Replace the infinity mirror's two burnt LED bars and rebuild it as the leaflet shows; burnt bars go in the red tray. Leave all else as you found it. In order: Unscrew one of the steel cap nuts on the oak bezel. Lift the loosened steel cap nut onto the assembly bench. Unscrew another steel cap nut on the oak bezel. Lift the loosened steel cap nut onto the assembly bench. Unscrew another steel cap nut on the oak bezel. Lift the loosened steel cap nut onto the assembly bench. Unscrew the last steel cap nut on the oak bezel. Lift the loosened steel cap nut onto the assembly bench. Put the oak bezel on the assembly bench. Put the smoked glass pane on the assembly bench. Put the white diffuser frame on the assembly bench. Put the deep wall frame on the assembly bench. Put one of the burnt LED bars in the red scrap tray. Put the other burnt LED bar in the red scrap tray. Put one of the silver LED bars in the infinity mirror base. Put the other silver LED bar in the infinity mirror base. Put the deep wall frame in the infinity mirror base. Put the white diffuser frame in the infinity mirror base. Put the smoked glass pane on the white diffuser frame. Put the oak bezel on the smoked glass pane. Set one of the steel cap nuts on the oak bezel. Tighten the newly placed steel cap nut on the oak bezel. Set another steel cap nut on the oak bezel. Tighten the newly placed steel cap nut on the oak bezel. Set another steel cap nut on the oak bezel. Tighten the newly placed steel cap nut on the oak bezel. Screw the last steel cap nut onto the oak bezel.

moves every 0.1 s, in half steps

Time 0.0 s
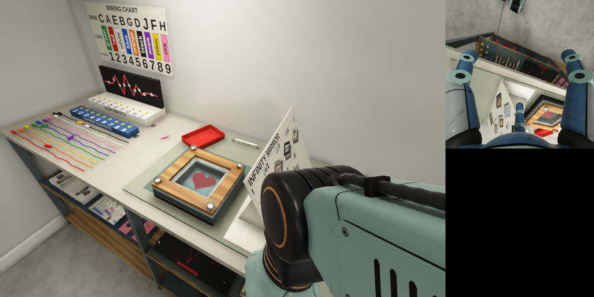C538 R518599277499600500419499559142t500418647i571541647m429541647e531494202

hold
hold
B502503502
B503506505
B505509508
B506512510
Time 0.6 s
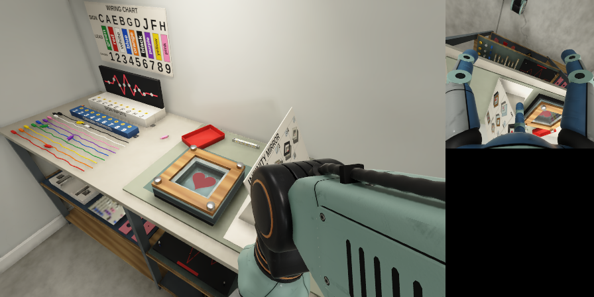C538 R515599279499600500418499558142t500418647i571541647m429541647e529494204

B508515513
B509517515
B510520517
B511523519
B513525521
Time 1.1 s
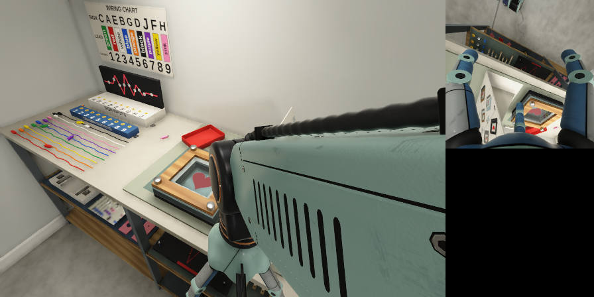C538 R504599289499600500415499552142t500418647i571541647m429541647e523494214

B514527523
B515529524
B516531526
B516533528
B517534530
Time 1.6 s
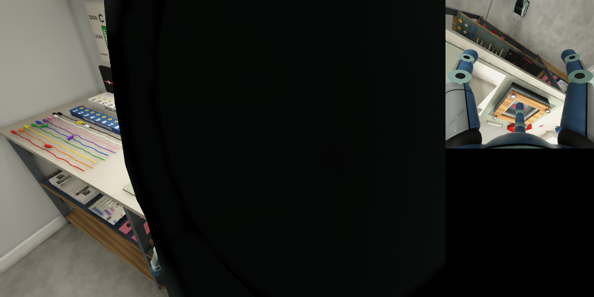C538 R486599303499600500410499544142t500418647i571541647m429541647e513494230

B518536531
B519538532
B519539532
B519539533
B520540534
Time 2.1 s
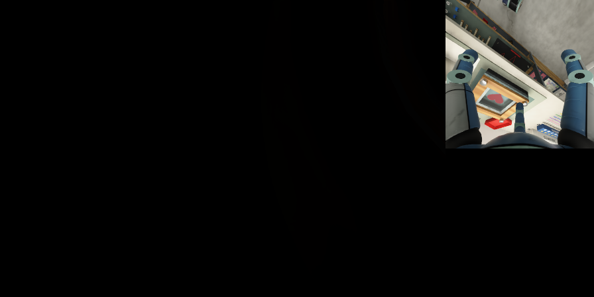C538 R461599317499600500405499532142t500418647i571541647m429541647e497494248

B520540534
B520540534
B520540534
B520540534
B519539533
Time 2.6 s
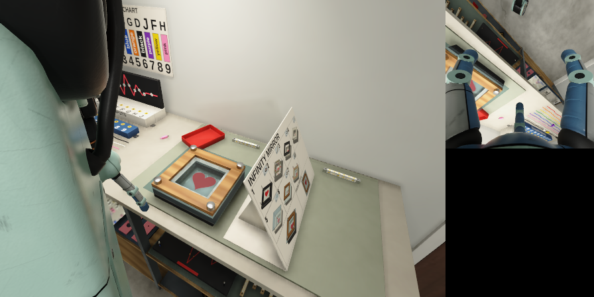C538 R433599329499600500402499520142t500418647i571541647m429541647e478494265

B519538532
B519537531
B518536531
B517535530
B517534529
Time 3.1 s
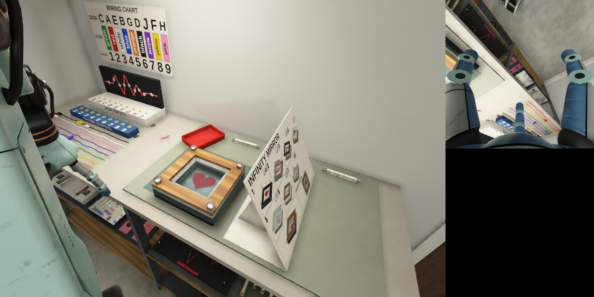C538 R407599337499600500400499508142t500418647i571541647m429541647e458494279

B516532527
B515530525
B514527523
B513525522
B512523520
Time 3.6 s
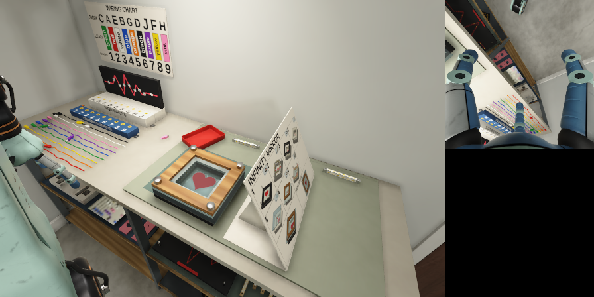C538 R386599340499600500400499499142t500418647i571541647m429541647e442494287

B511521517
B510518515
B508515513
B506512511
B505510508
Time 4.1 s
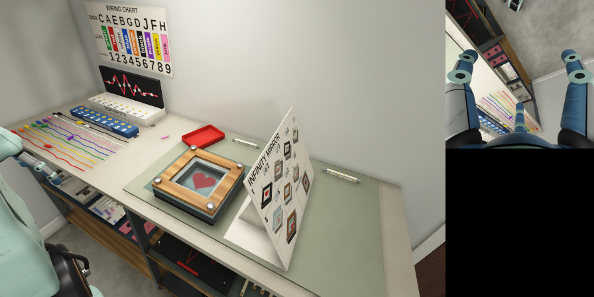C538 R374599342499600500400499494142t500418647i571541647m429541647e432494292

B504507506
hold
hold
hold
hold
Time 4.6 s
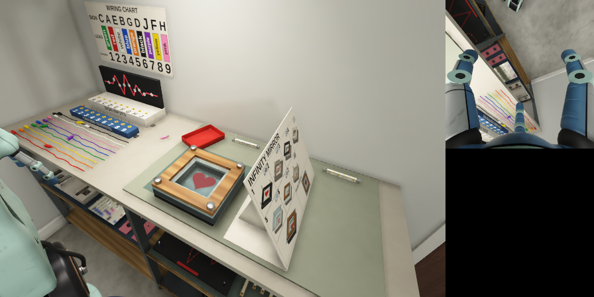C538 R373599342499600500400499493142t500418647i571541647m429541647e430494293

hold
R515502506500526500500t500503500i497498500m503498500
R531502513500554500500t500512500i490494500m510494500
R547502518500578500500i490494500m510494500
R556502521500594500500t500510499i491495499m509495499
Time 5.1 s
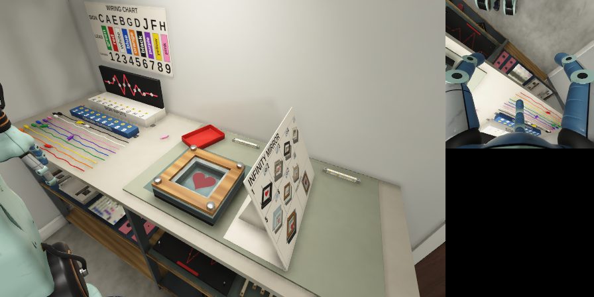C538 R380600345499600500407499538124t500430647i561535647m439535647e432494291

R560502524501602498500t500506500i491495500m509495500
R561502526501606498500t500505500i490495500m510495500
R562504524501606498500t500505500i490494500m510494500
R562504524501604498500t500507500i490494500m510494500
R560502524501604498500t500508500i490494500m510494500
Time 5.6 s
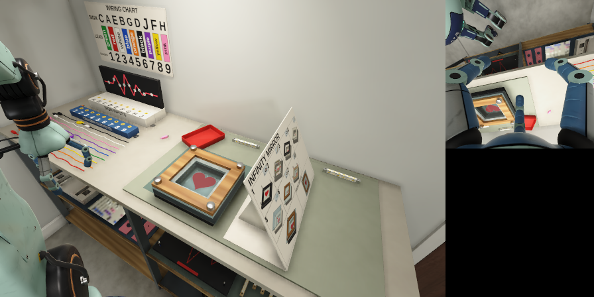C538 R397601352499600500481500598096t500439647i546527647m454527647e434493288

R560502524501606498500t500508500i490494500m510494500
R562504524501606498500t500508500i490494500m510494500
R562504524501604498500t500509500i490494500m510494500
R562504524501606498500t500509500i489494500m511494500
R562504524501606498500t500511500i489494500m511494500
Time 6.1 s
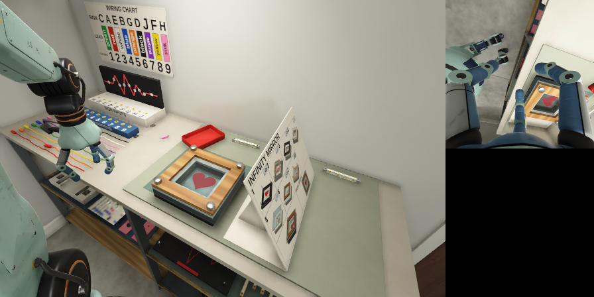C538 R413601358499600499572501569063t500453647i531518647m469518647e434493288

R559506526501604498500t500512500i489494500m511494500
R559506526501606496500t500512500i495497500m505497500
R560506524501604496500t500512500i495497500m505497500
R560508522501604498500t500509500i499499500m501499500
R560510524502606499500t500508497i486492495m514492495
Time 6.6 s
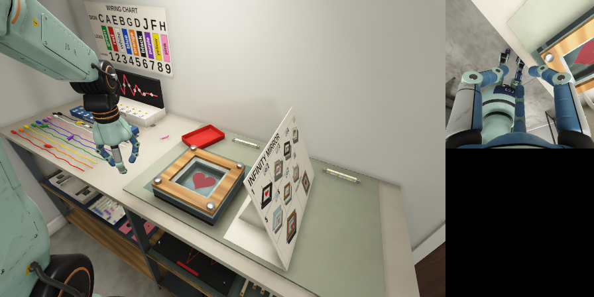C538 R430603365499600499597501476038t500471647i522513647m478513647e434494293

R560510524501604496500t500505500i499499500m501499500
R558516523501604496500t500508498i491495496m509495496
R554522522501604498500t500516494i484491491m516491491
R550532521501604498500t500499501i505503502m495503502
R541540516501598498500i510506504m490506504
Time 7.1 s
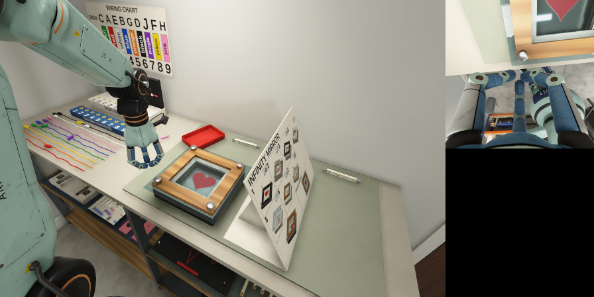C538 R445610372499600499533500406016t500481644i513507643m487507643e436496301

R526542510501578498500
R512536503501552498500
R504522501501526498500
R500508500
hold
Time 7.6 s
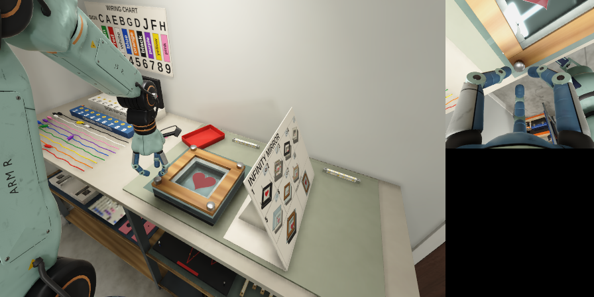C538 R447616373500600499501499400033t500475647i521512646m479512646e437498307

hold
R498512501t500501500
R497524503t500505498i495497498m505497498
R499534502t500501500i500500501m500500501
R500538500t500506498i493496497m507496497
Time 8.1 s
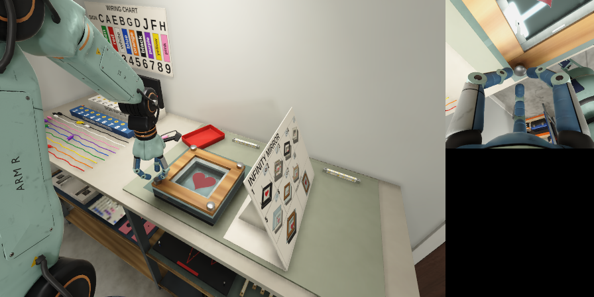C538 R447622373500600499501499400029t500477646i519511646m481511646e437500311

R500536500t500499501i501501501m499501501
R498530499
R498518499
hold
hold
Rt500505500i496497500m504497500
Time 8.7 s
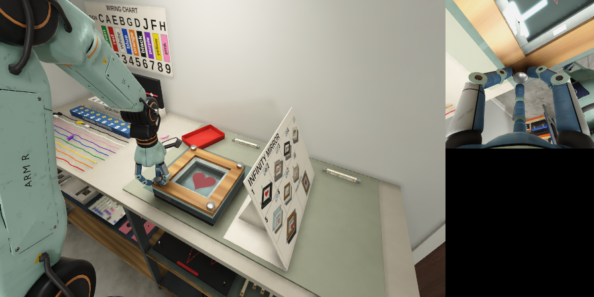C538 R447627373500600500501500400030t500477647i520512647m480512646e438502315

hold
Rt500505500i498499500m504497500
Rt500500499i501500500m504498500
Rt500500499m504498500
Rt500502499i498498499m501500499
Rt500510497i488493495m509495495
Rt500516494i480489490m516490490
Rt500513494i483490491m515491492
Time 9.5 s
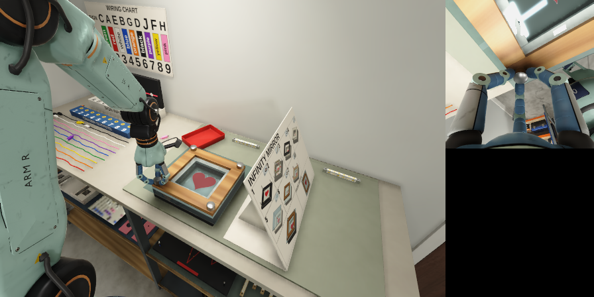C538 R447627373500600500501500400020t500482647i517511647m486508646e438502315

R500500500500494500500t500514493i482488489m517490490
R500500500500486500500t500515493i481488489
R500500500500470500500i481487489
R500500500500452500500m518490489
R500498500500434500500t500516492i481486488
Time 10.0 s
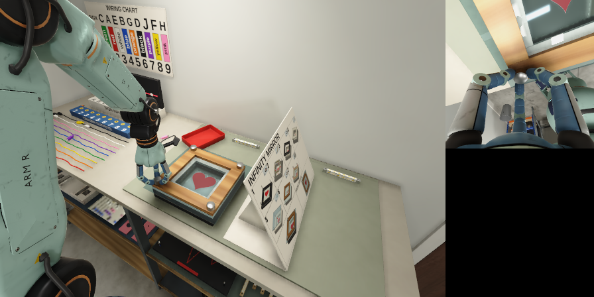C538 R447627373500600500523500403020t500483646i517511646m486508646e438502315

R500498500500432500500m519490488
R500500500500456500500t500517491i479485486m521489487
R499500502500484500500t500518491i478484486m522488486
Ri477483485
Rt500519490i476482484m524487484
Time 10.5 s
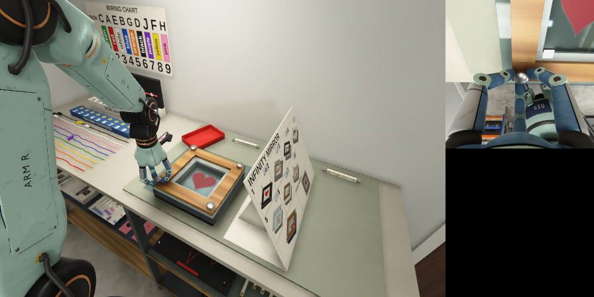C538 R447627373500600500554500416019t500483646i517511646m486508646e438502315

hold
hold
R501498502500478500500t500518490i477483484m523488485
R501498502500450500500t500517491i479483486m521489486
R499498502499420502500t500516492i480484487m520489487
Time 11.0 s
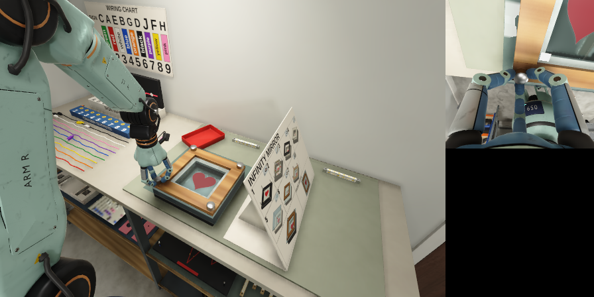C538 R447627373500600500568499427019t500483646i517511646m486508646e438502315

R499498502499398502500i481484488m520490488
R501498502500388500500t500515493
R499498504500386500500i482484488m519490489
R499498504499386502500
R498498506499384502500t500514493
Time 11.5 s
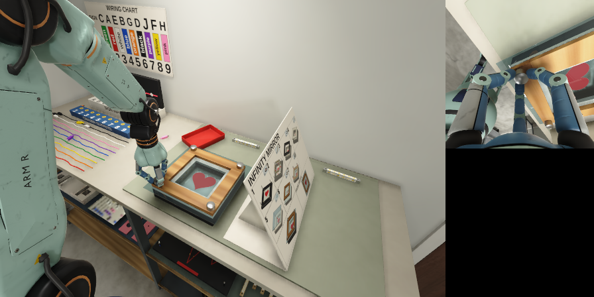C538 R447627372500600500598500519019t500483646i516512646m486508646e438501314

R496498505499384502500
R496500505499384502500i483483488m519491488
R494500505499386502500t500514493i484483489m520491488
R495498503500388500500
R495498503500386500500
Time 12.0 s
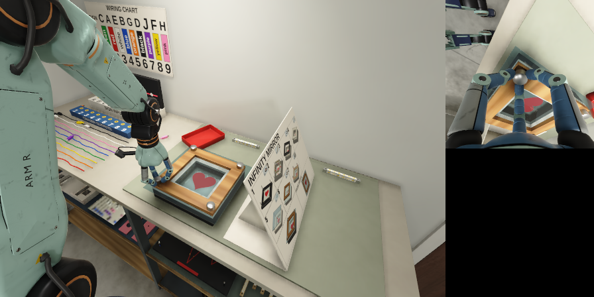C538 R448627373500600500530500595020t500483646i515511646m485508646e438502315

R493498502499384502500i486484490
R494498500499386502500
R494498500499384502500
R494498498498384499500i487484491m521493489
R494498498498386499500
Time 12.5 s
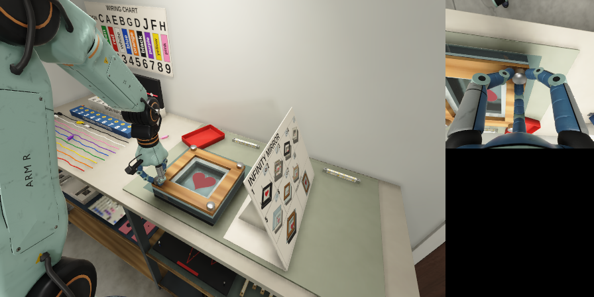C538 R448627373500600500430500572020t500481647i516510646m485507646e438502315

R495498496498384501500
R495498496498384501500
R495498494499384502500
R497498495499384502500i484487490m517492490
R499498496498386499500
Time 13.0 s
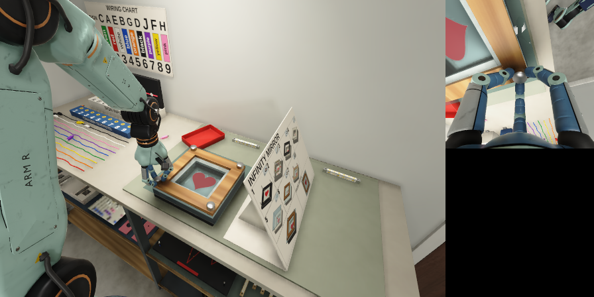C538 R447627373500600500404500471020t500481647i518508647m487508646e438502315

R499498496498386499500
R499498496498386501500t500517492i482488489m516491490
R501500496499392502500
R501500498500434500500
R501498498500476500500
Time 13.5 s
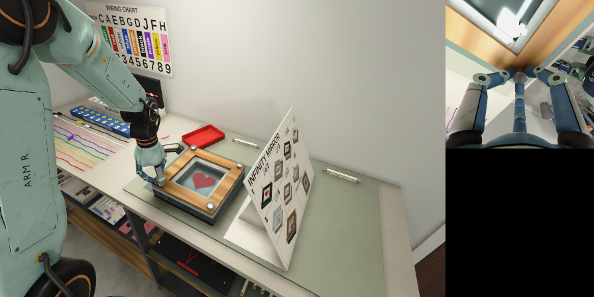C538 R447627373500600500465500406020t500481647i518508647m487508645e438502315

hold
hold
R502498501500504500500t500512494i486491492m512493493
R502498501500514500500t500504498i495497498m504498498
R502498501501552498500t500499500i501500500m499500500
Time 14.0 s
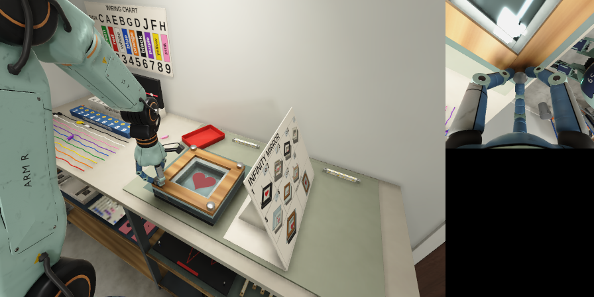C538 R447627373500600500463500407021t500481647i519509647m487508646e438502315

R501500498501590498500t500497500i503501500m497501500
R501500498500608500500t500496500i503502500m497501500
R500500500500612500500
R500500500501612498500i500501500
R500500500501612498500m498501500
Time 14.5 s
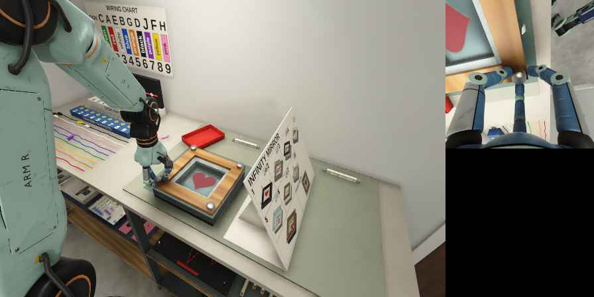C538 R447627373500600500403500478029t500477647i522511647m483510646e438501315

R500500500502612501500m498501500
R500500500502612501500
R500500500500612500500i499501500
R500500500500612500500m499501501
R500500500501612498500
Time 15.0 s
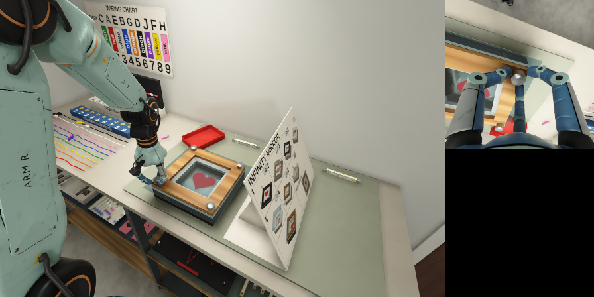C538 R447627373500600500432500573030t500477647i520511647m481511646e438501314

R500500500501612498500
R500500500500610500500
R500500500502612501500
R500500500502612499500
R500500500500612500500
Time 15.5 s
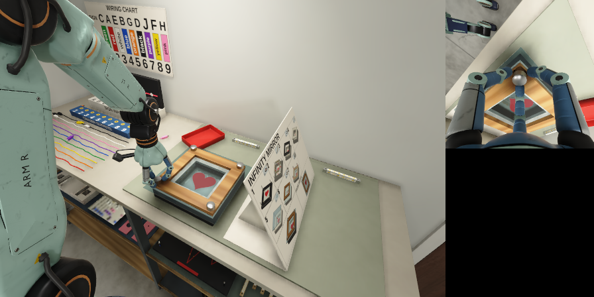C538 R447627373500600500530500595030t500477647i520512647m480512647e438501314

R499500502500612500500
R500500500500612500500
R500500500501612498500
R500500500501614498500
R500500500502612499500
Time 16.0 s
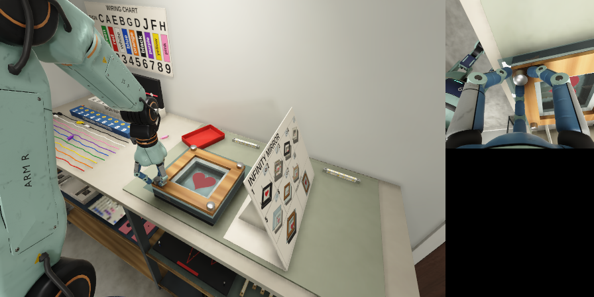C538 R447627373500600500598500520030t500477647i520512647m480512647e438502315

R500500500502612501500
R500500500502610501500
R500500500501612498500
R500500500501612498500
R500500500500612500500
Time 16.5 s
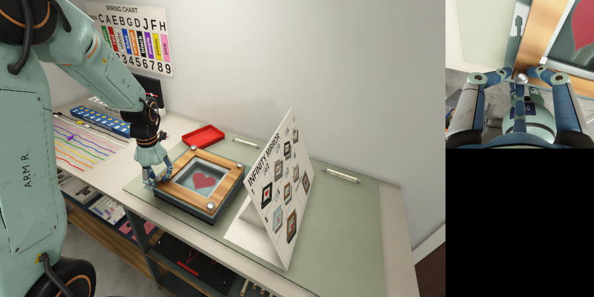C538 R447627373500600500566500425030t500477647i520512647m480512647e438501315

R500500500500612500500
R500500500501604498500
R500500500501566498500
hold
hold
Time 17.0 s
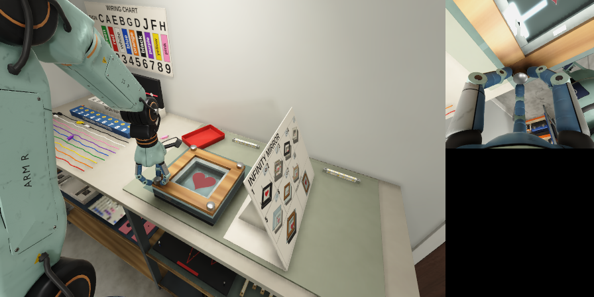C538 R447627373500600500501500400030t500477647i520512647m480512647e438502315

hold
Rt500506500i495497500m505497500
R498500499500498500500
R500500500500496500500t500506500i495497500m505497500
R500500500500488500500t500501499i499500499m505497499
R500500500499450502500t500503499i496498498m503498499
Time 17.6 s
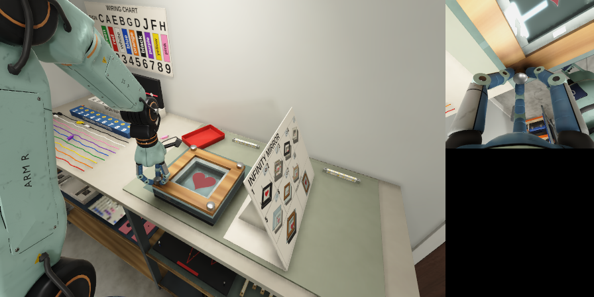C538 R447627373500600500505500400023t500481647i518511648m484509647e438501315

R500500500499410502500t500508497i489493495m509495495
R500500500500392500500t500513494i483488491m515492491
R500500500500388500500t500516492i479485487m520490487
R499498502500388500500
R499498502499388502500i481486488m520491489
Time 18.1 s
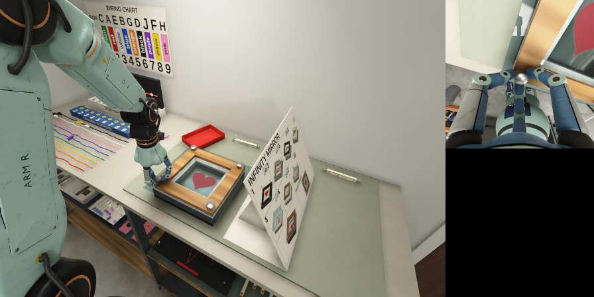C538 R447627373500600500585500447019t500483646i516511647m485507646e438502315

R499496502499388502500i481485488
R499496502499388502500
R499498504500388500500m521492488
R497498503500388500500
R497496503499388502500
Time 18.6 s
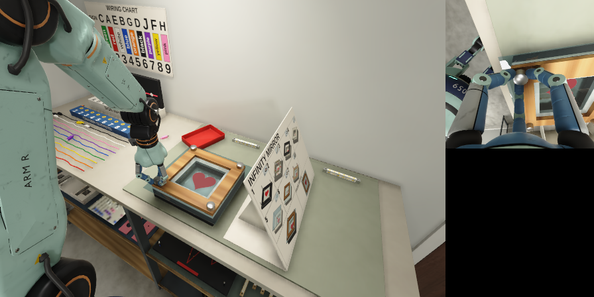C538 R447627372501600500588500547019t500484646i516511647m485508647e438501314

R497496503499388502500i482484488
R497496503499388502500
R495496503500386500500m522493488
R495498503500388500500
R495496503499390502500
